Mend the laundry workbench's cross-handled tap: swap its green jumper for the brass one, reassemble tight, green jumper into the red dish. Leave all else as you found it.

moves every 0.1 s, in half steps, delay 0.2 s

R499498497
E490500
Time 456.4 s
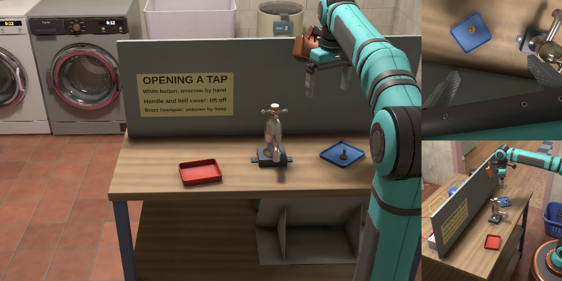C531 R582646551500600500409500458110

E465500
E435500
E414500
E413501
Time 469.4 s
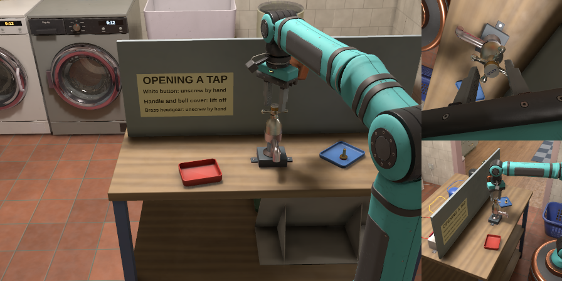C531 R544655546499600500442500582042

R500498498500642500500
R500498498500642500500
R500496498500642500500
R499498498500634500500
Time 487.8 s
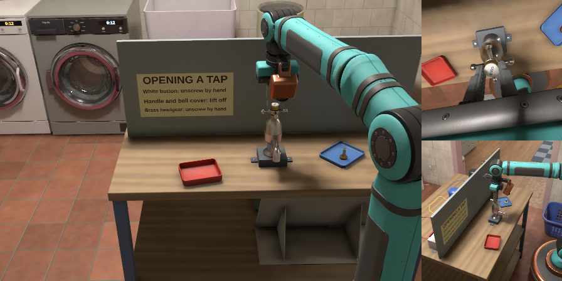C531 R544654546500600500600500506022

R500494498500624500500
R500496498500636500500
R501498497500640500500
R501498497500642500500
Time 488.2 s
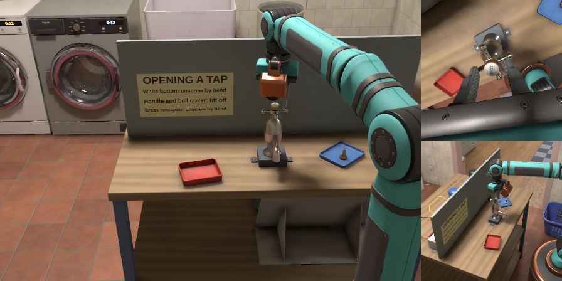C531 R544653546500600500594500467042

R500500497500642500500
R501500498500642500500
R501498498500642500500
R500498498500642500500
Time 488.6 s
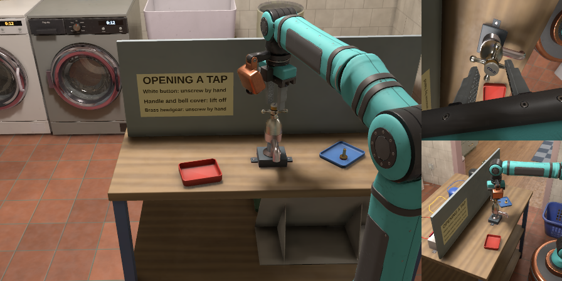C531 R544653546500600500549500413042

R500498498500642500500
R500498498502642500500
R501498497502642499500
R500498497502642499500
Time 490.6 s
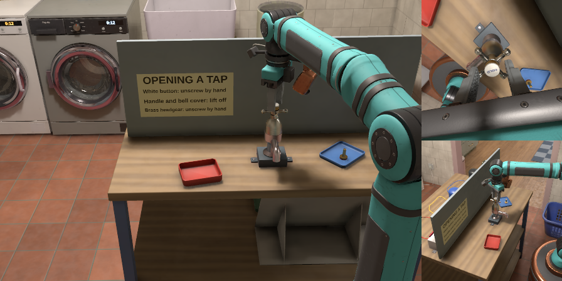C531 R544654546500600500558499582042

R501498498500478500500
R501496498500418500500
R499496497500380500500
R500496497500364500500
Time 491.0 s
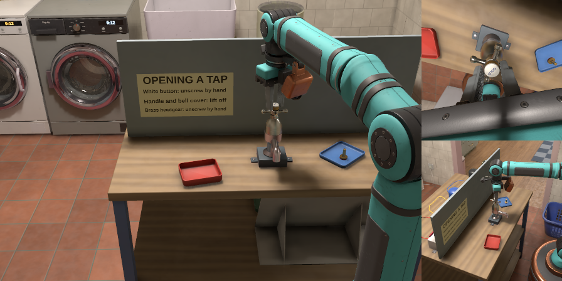C531 R544654546500600500586500552027

R500496497500360500500
R499496498500358500500
R499496498500358500500
R500496498500358500500
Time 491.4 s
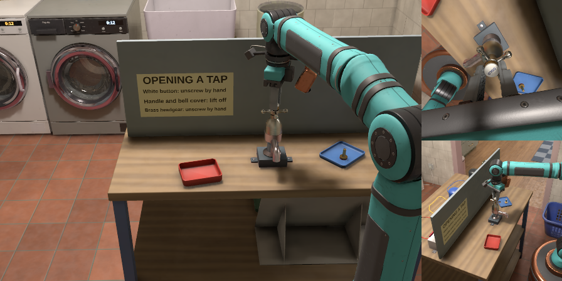C531 R544654546500600500535500594022

R498496498500358500500
R499496497500358500500
R499494497500358500500
R500494497500358500500
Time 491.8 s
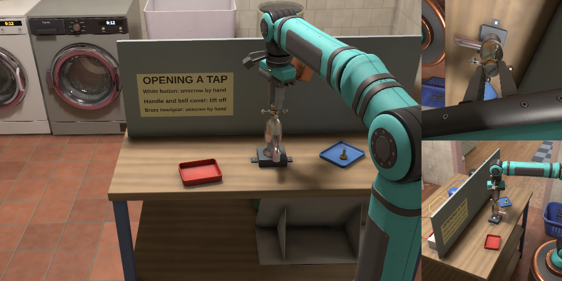C531 R544654547500600500446500584022

R499494496500358500500
R500494496500358500500
R499494496500358500500
R500494496500358498500
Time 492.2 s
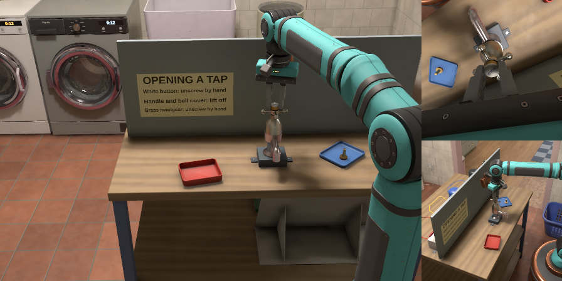C531 R544654547500600500401500516022

R501494496501358498500
R500492496501358498500
R500492497500358500500
R500492497500358500500
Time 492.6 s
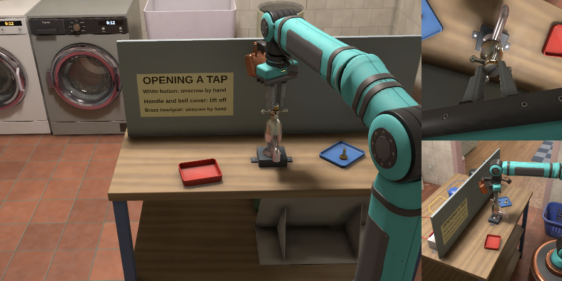C531 R544654547500600500422500438022

R501492497500358500500
R501492498500358500500
R500492498500358500500
R500492498500358500500
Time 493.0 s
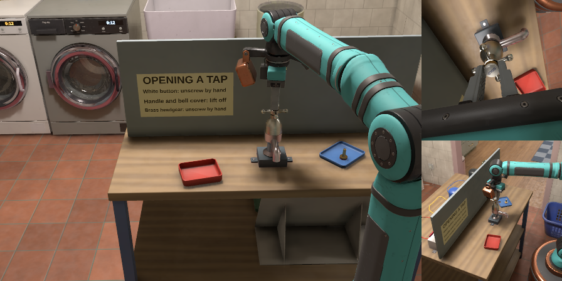C531 R544654546500600500493500400022

R501492498500358500500
R499492497500358500500
R500490497500358500500
R501490497500362500500
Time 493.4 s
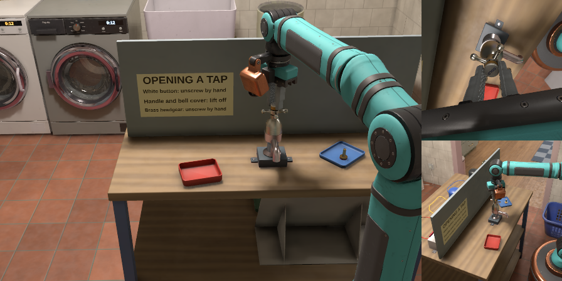C531 R544654546500600500562500421022

R499490498500400500500
R500492498500444500500
hold
hold
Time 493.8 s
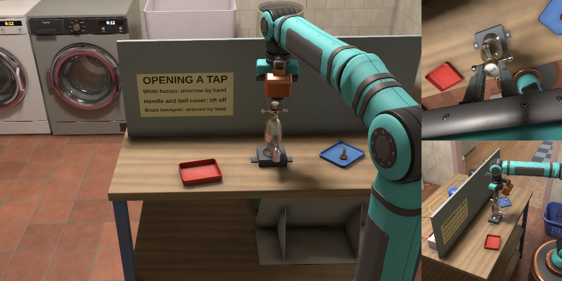C531 R544653546500600500600500497022

hold
hold
R506488494502504500500
R517478489502508500500
R544474474500516500500
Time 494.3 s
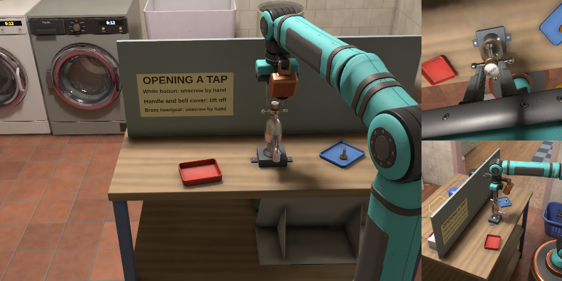C531 R544653546500600500600500506022

R570478461500524500500
R589492452500530500500
R595508446500532500500
R587540450500536500500
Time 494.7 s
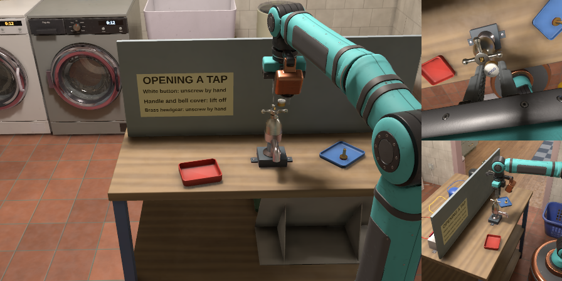C531 R550650543500600500600500498022

R574572458500540498500
R556602469500542498500
R540618477500542498500
R527628484500542500500
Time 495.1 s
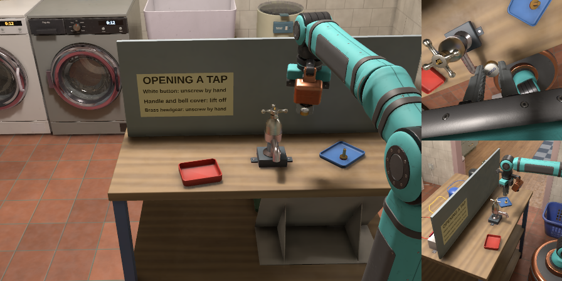C531 R564653536499600500598501481022

R519632487500540500500
R511630491500536500500
R508622494500532500500
R504598495500524500500
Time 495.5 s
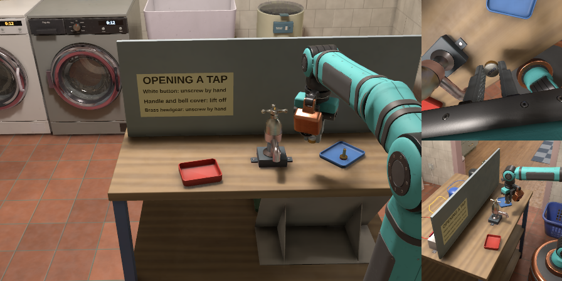C531 R570674533500600500590500457022

R501570497
R500538497500506500500
hold
hold
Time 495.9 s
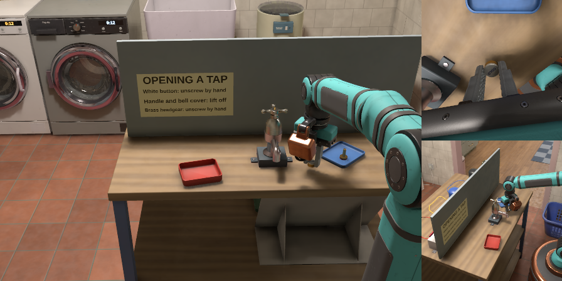C531 R572694532500600499581500442022

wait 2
R499500498
R499502498503500500500
R500504500
R502506499
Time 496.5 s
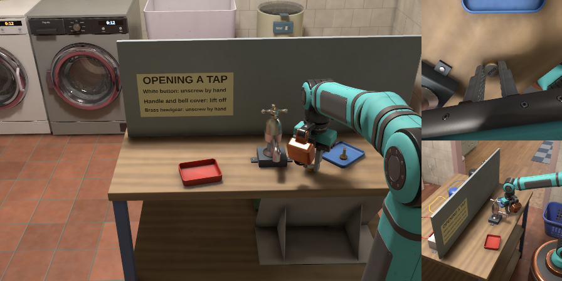C531 R572697532500600499581500441022

R502508499
R500510497
R500510497
R500498497
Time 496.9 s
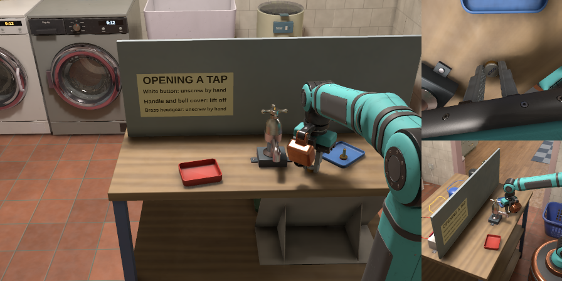C531 R572698532500600501581500441022

hold
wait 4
R499498498500500500520
hold
hold
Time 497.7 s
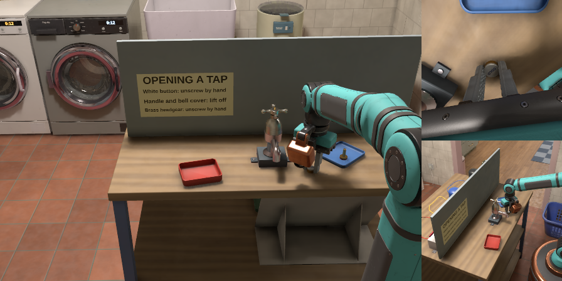C531 R572699532500600501581500441022

hold
hold
R500486497
R500468497
R499436498500502500500
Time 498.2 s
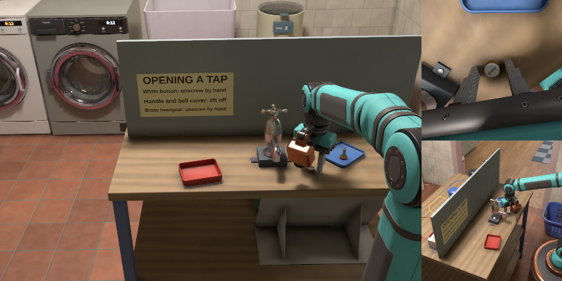C531 R571699532500600500581500441042

R498404501500504500500
R496380501500506500500
R494366502500508500512
R486360505500508500500
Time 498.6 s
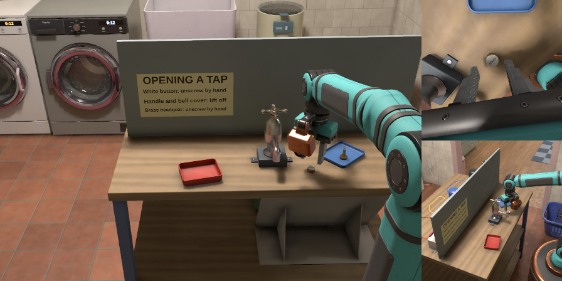C531 R571688532500600500580500440042

R479360509500508500500
R467364516500508500500
R454372523500508500500
R435396534500508500500
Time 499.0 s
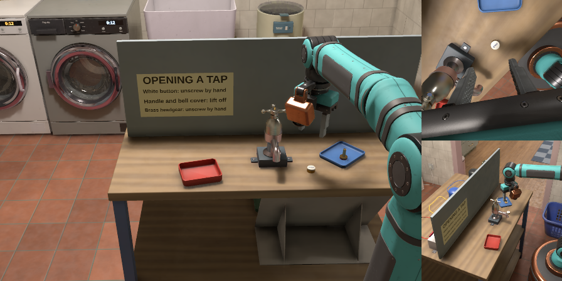C531 R569665533500600500577500436054

R416426544500508500500
R405464550500508500500
R401494552500508500500
R418524541
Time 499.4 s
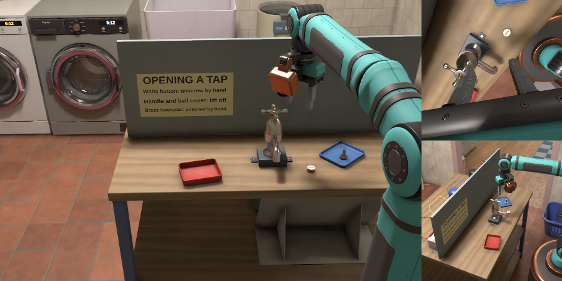C531 R560649538500600500574500433054

R446548527500506500500
R473556512
R491550503
R497532500
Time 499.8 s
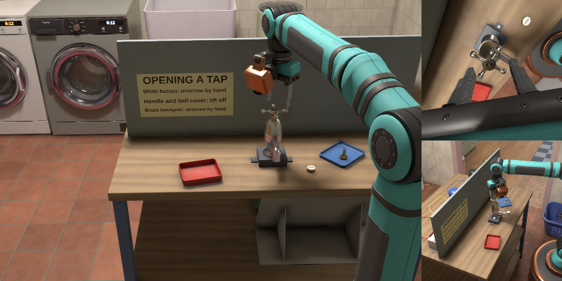C531 R545653546501600500571499430054

hold
R500504497
hold
R500498497501500501467
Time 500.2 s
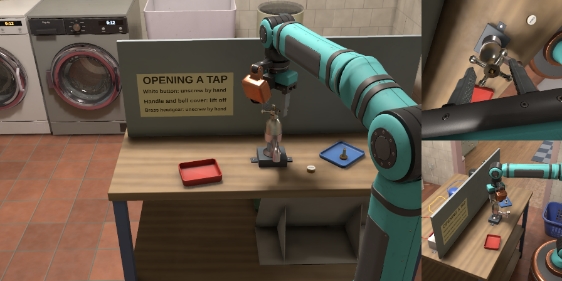C531 R544658547501600500571500429054

hold
hold
hold
hold
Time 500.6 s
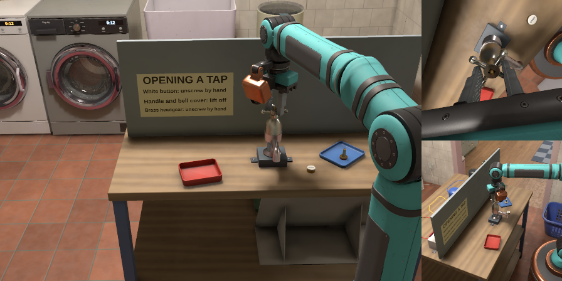C531 R544658546500600500571500429031

hold
R501482499
R501466499
R497450500500506500500
R490446501500512500500
R477456506500520500500
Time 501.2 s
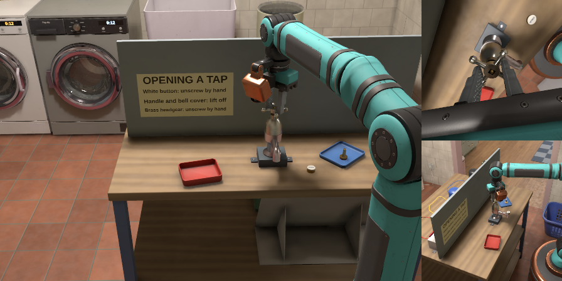C531 R544656547500600501571500429031

R461472513500526500500
R436492521500532500500
R411510530499540502500
R394528536499544502500
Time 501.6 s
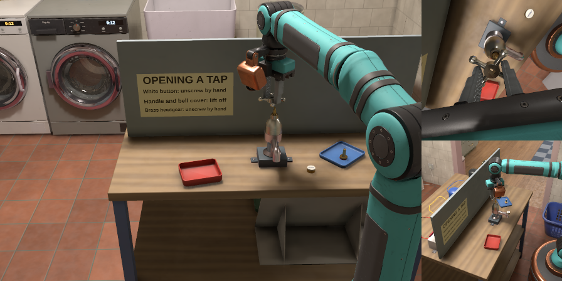C531 R542649547500600501565500424031

R390542538500546500500
R397556534502546501500
R409570530502546501500
R424584524501548503500
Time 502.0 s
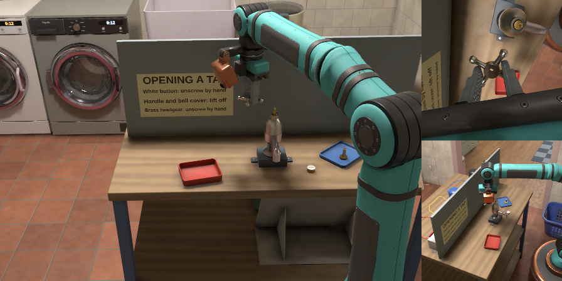C531 R525653554501600500542500409031

R440594519499548502500
R454604514500548502500
R466612511500546500500
R477618508502546500500
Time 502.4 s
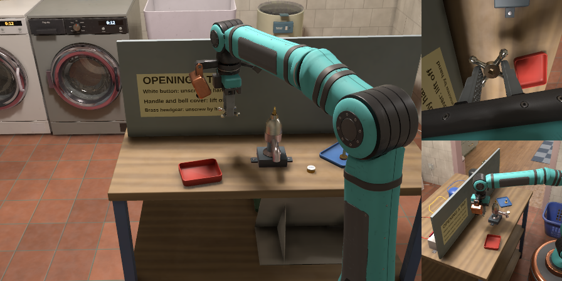C531 R511666559500600500516500401031

R484620506502544500500
R492604500502538502500
R496582498500528502500
R500556498500516500500
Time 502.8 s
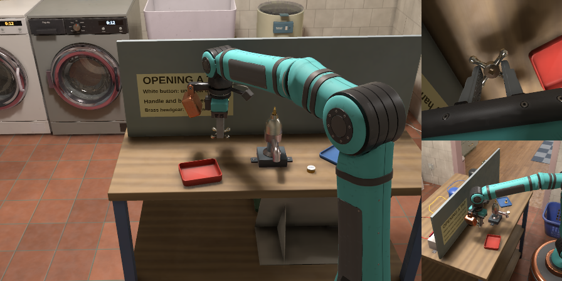C531 R506686561500600500488500401031

R500536500500508500500
hold
R501506498
hold
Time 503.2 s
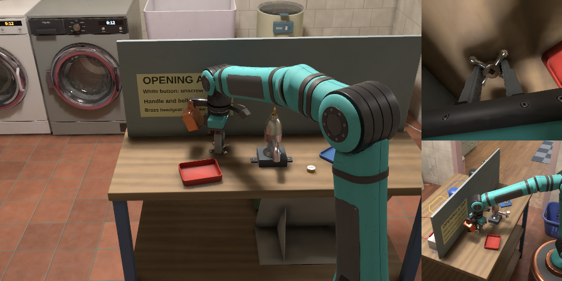C531 R505699561500600500476500403031

hold
hold
R500498500500500500523
hold
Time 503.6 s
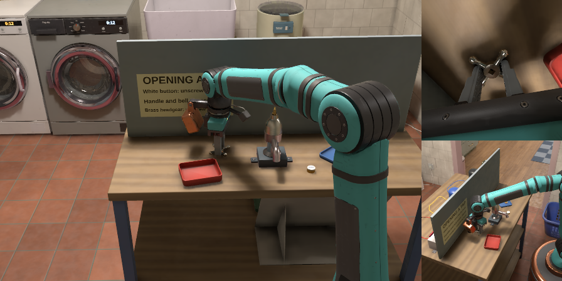C531 R505699561500600500475500403031

hold
R501498498
R501494498
R501482498
R503462497500500500520
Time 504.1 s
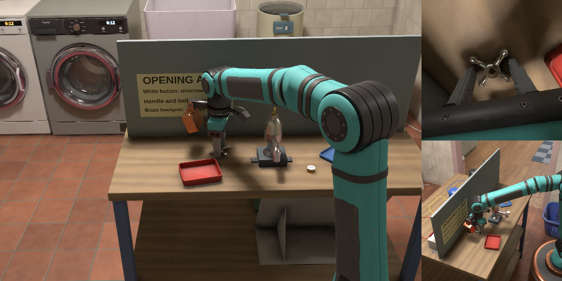C531 R505700561500600500475500403054

R517434494500506500500
R532410488500514500500
R555398479500526500500
R571394473500534500500
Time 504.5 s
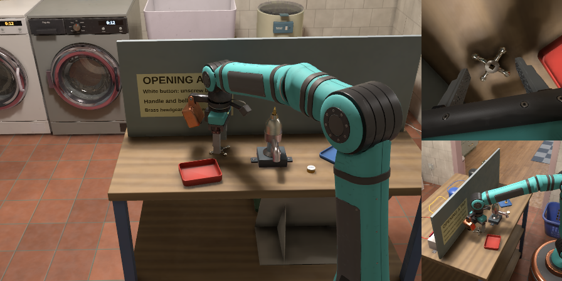C531 R506695560500600500475500403074

R584398468500540500500
R590402467500546500500
R586412467500556500500
R579420470500566500500
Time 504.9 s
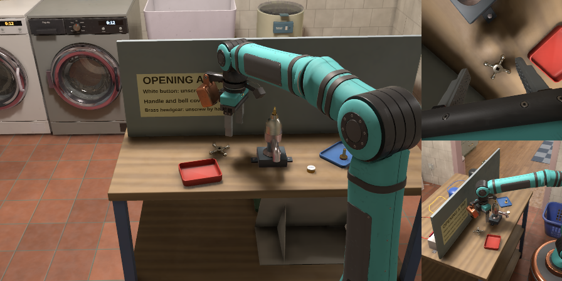C531 R516677557500600500458500409074

R573428473499574498500
R569432474499576498500
R568436474499578499500
R562440475501578498500
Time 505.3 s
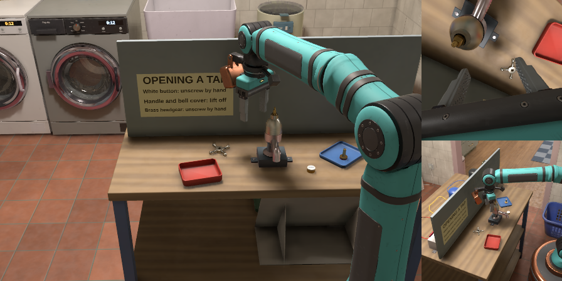C531 R531662551500600500425500434074

R550454479501570498500
R538468484501560498500
R525484489500546500500
R516494494500534500500
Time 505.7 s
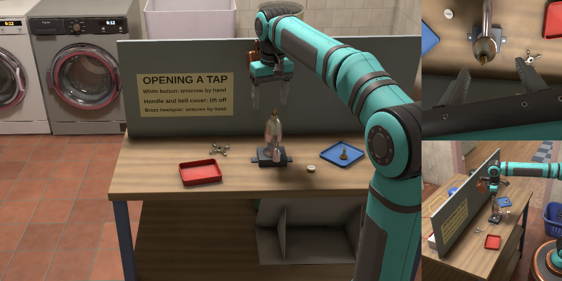C531 R541653547500600500404500473074

R509498493500526500500
R507506495500522500500
R502528496500516500500
R502554498500510500500
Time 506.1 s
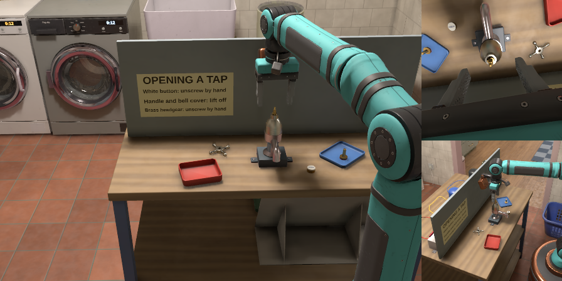C531 R544652547500600500400500492074

R500576498
R500586498
R500572498
R500552498
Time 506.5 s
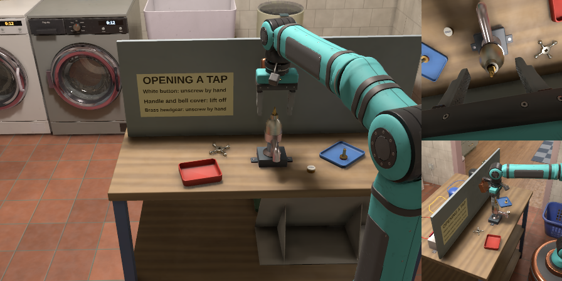C531 R544662547500600500400500499074

R500528498
R502512498500500500468
hold
R500498498
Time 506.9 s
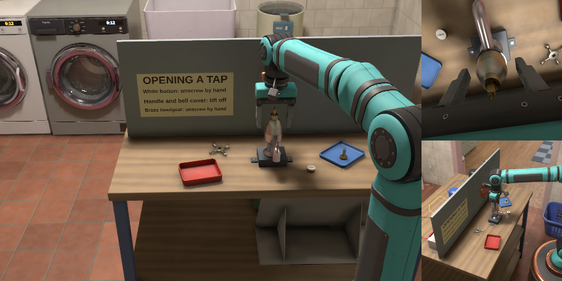C531 R544670547500600500400500499074

hold
hold
hold
R502480498500500500492
R502462498
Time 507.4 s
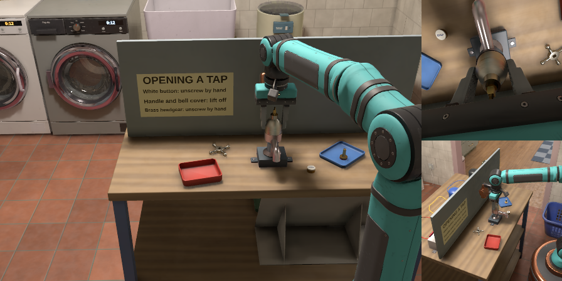C531 R544671547500600500400500499048

R500436498
R500416498
R500404498
R500402498500502500500
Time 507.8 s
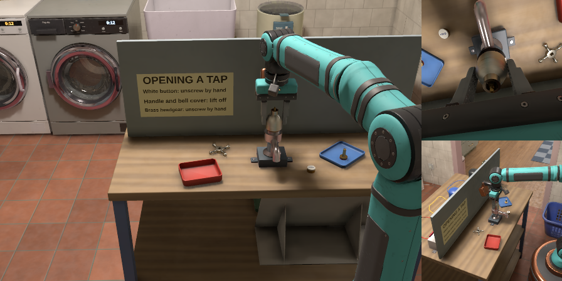C531 R544666546500600500400500499048

R494412498500510500500
R486426500500520500500
R478446500500526500500
R468466501500528500500
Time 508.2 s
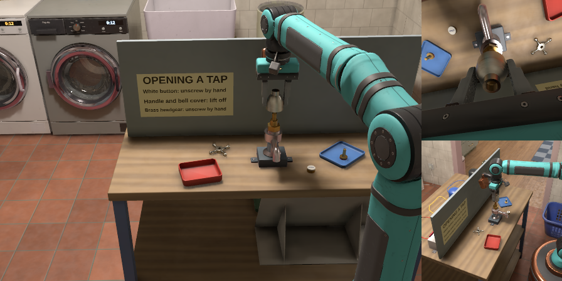C531 R544652547500600500400500500048

R448488503500532500500
R430506505500538500500
R410526508500544500500
R397542508500546500500
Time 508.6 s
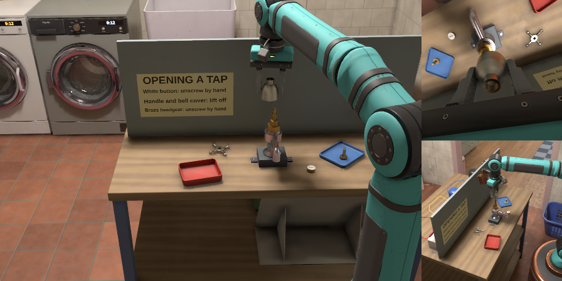C531 R539643547500600500402500517048

R387558508500546500500
R383566509500546500500
R383570509501546502500
R383572508501544502500
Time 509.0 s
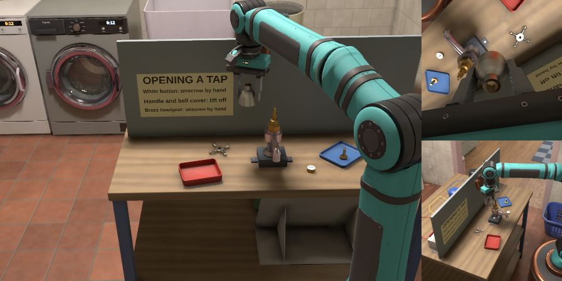C531 R523650549501600500409501542048

R384570508501544502500
R383572510501544502500
R383570510500546500500
R382572511499546501500
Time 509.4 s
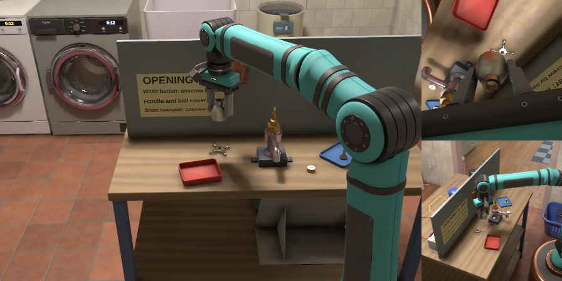C531 R505661550501600500422500562048

R384572509499546501500
R387574508500544503500
R393580507502546501500
R405584507502544501500
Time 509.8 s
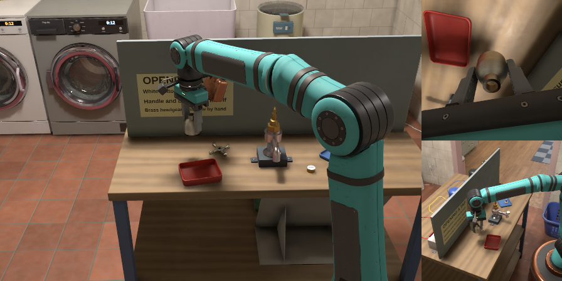C531 R482675553501600500444501583048

R430580505500538500500
R457570504499530502500
R481550500499518502500
R496534501
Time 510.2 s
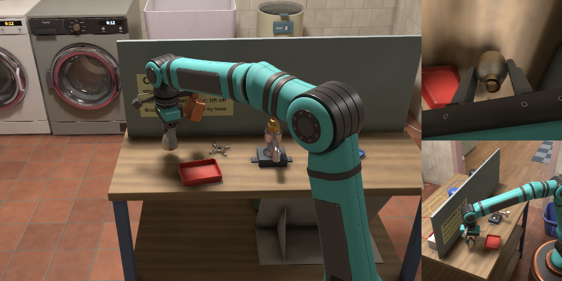C531 R466689554501600500467500594048

hold
R502506501
R502500499
hold
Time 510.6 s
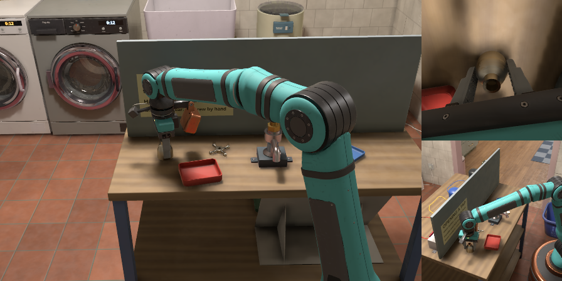C531 R463697554500600500474500597048

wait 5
R504498501
hold
hold
R502498499
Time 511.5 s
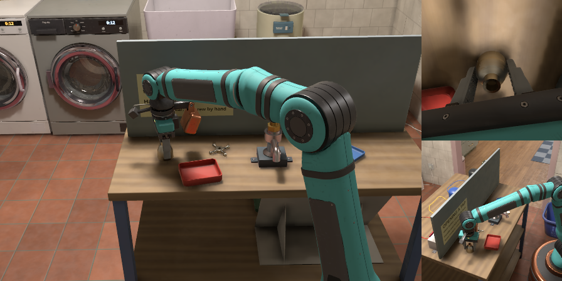C531 R463697554500600500474500597048

hold
hold
R502498499500500500527
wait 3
R502488499
